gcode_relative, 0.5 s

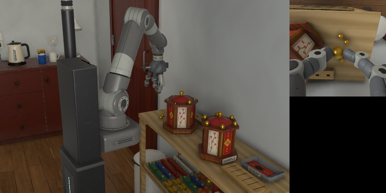R 516 326 204, 0 0 -100, 15 99 0, 16, tips 0 -20 176, 30 104 172, 0 19 178, -30 97 175. Base. Camera -559 -1283 826, 49 81 -33, 85 -52 0

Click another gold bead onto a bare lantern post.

G91 G1 X-6.4 Y-94.5 Z35.9 A0.3 B-0.1 C18.4 S1.0
M100 (index) 0.0 -7.5 3.3
M100 (ring) 0.0 -1.1 0.9
